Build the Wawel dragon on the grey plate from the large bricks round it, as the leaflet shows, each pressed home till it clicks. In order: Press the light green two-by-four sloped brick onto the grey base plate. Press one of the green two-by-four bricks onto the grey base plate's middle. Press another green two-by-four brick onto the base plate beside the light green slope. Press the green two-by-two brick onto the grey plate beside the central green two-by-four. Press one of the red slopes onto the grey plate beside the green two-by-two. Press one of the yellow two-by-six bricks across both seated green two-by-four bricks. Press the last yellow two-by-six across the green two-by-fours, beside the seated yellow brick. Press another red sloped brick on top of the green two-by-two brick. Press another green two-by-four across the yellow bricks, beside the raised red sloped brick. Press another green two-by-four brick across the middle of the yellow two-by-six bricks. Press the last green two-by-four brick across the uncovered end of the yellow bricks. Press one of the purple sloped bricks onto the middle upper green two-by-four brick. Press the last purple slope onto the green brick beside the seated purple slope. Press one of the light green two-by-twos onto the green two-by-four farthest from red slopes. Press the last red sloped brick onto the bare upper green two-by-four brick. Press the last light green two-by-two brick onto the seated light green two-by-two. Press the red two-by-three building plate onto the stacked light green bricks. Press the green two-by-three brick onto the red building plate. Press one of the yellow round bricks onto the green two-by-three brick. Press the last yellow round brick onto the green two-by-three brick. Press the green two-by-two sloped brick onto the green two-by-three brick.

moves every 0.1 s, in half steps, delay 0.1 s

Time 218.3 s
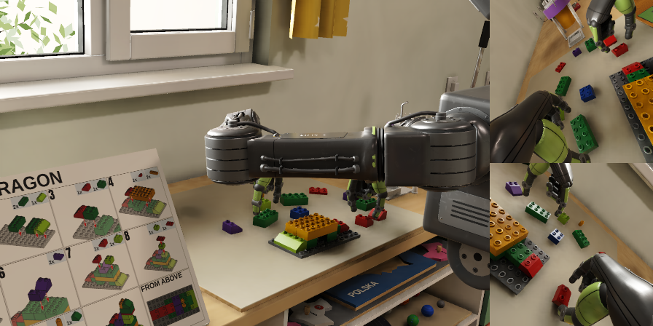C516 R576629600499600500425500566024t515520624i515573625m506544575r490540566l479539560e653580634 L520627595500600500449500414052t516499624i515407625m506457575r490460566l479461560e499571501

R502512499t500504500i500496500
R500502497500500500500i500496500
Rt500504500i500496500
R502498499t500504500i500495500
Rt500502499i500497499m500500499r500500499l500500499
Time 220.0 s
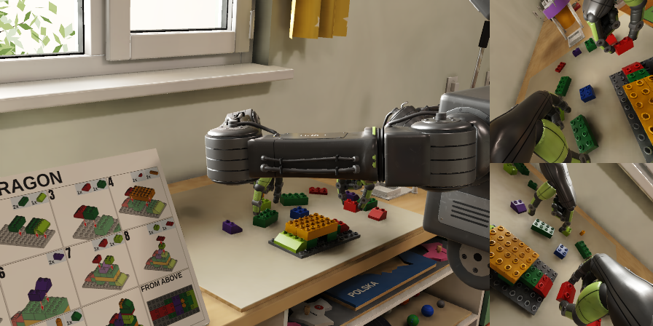C516 R565619590500600500429500571015t515526624i516568625m506544566r490541558l479541553e632578631 L520627595500600500449500414052t516499624i515407625m506457575r490460566l479461560e499571502

R452478454500508500500e418440473
R467492468500506500500m500501499r499501499e445456476
R484508485e474474488
R496514495e492490494
R503514500 L503500500
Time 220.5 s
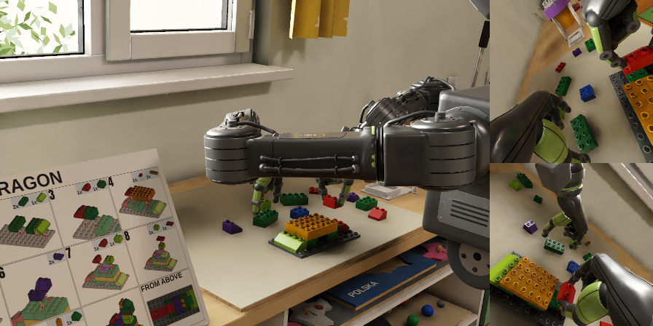C516 R553615580500600500434500575015t515526624i516568625m506545563r490542556l478542551e613567625 L519627595500600500449500414052t516499624i515407625m506457575r490460566l479461560e499571501

R503506500
R503506500
hold
hold
hold
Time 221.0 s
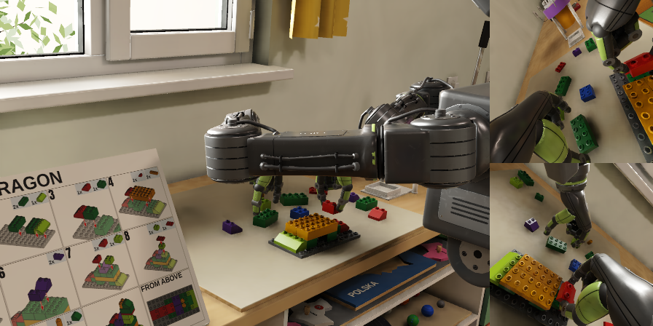C516 R553618580500600500434500575015t515526624i516568625m506545563r490542556l478542551e613567625 L520627595500600500449500414052t516499624i515407625m506457575r490460566l479461560e499571502

R503502503501502502500 L503514500t500495500i500506500
R504508505503504500500 L503532500
R504514505 L503534500t500495500i500506500
R501520502 L501522502t500495500i500506500
R502520499 L503510500t500495500i500506500
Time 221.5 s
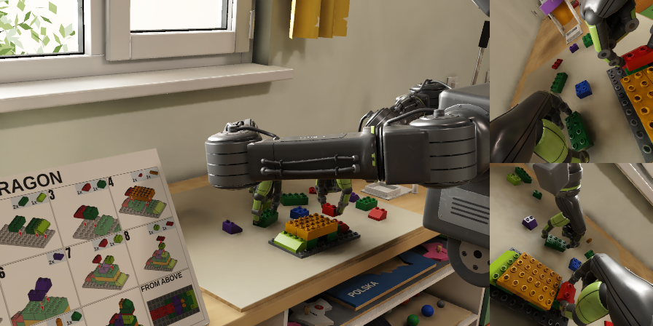C516 R554620581500600501435499576015t515526624i516568625m506545563r490542556l478542551e613568625 L520633595500600500449500414044t516494624i515414625m506457575r490460566l479461560e500574502

R500516497 Li500506500
R502512499 L502500499t500498500i500502500
R502510499 L502500499t500493500i500506500m500500498r500500498l500500499
R502508499 Lt500489500i501511500m500500497r500500497l500500497
R500506500 Lt500488500m500500497
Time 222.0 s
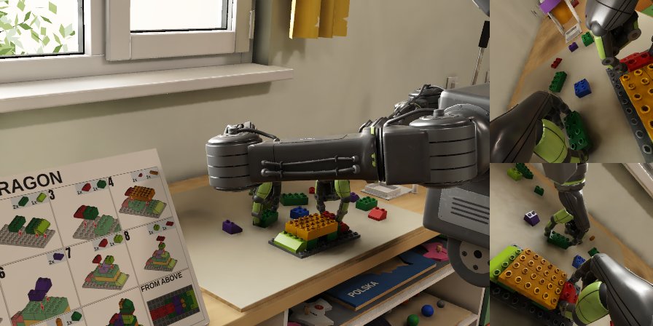C516 R553624581500600501435500576015t515526624i516568625m506545563r490542556l478542551e613571624 L520634595500600500449500414040t515492624i515417625m506456574r490460565l479461559e500574502

R503504500 Lt501487499i501512499m500500497r500500497l501500497
R503506500 Li501512499m500500497r500500497l501499497
R503504500 Lm500500497
R503502500500500500500t502510498r500501500 Lm500500497r500499497l500500498
Lm500500497r500499497l500500498
hold
